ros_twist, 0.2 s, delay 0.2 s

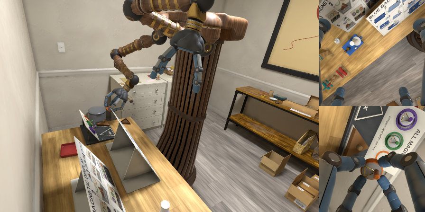R 532 -160 154, 70 3 -71, 67 -36 65, 41, tips 0 -31 178, 30 0 177, 0 30 178, -31 0 178. L 490 505 582, 21 -1 -98, 0 -100 1, 195, tips 0 110 179, 110 0 179, 0 -110 179, -110 0 179. Base. Camera 930 1009 772, -54 -73 -43, -83 55 10

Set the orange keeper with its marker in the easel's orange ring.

right_twist: {linear: {x: 0.182, y: -0.027, z: -0.070}, angular: {x: 0.58, y: -0.45, z: -0.52}}
right_gripper: {position: 0.027}
right_thumb: {thumb_x: 0.000, thumb_y: 0.000, thumb_z: 0.000}
right_index: {index_x: 0.000, index_y: 0.000, index_z: 0.000}
right_middle: {middle_x: 0.000, middle_y: 0.000, middle_z: 0.000}
right_ring: {ring_x: 0.000, ring_y: 0.000, ring_z: 0.000}
left_twist: {linear: {x: 0.000, y: 0.000, z: 0.000}, angular: {x: 0.00, y: 0.00, z: 0.00}}
left_gripper: {position: 0.195}
left_thumb: {thumb_x: 0.000, thumb_y: 0.000, thumb_z: 0.000}
left_index: {index_x: 0.000, index_y: 0.000, index_z: 0.000}
left_middle: {middle_x: 0.000, middle_y: 0.000, middle_z: 0.000}
left_ring: {ring_x: 0.000, ring_y: 0.000, ring_z: 0.000}
cmd_vel: {linear: {x: 0.000, y: 0.000}, angular: {z: 0.00}}
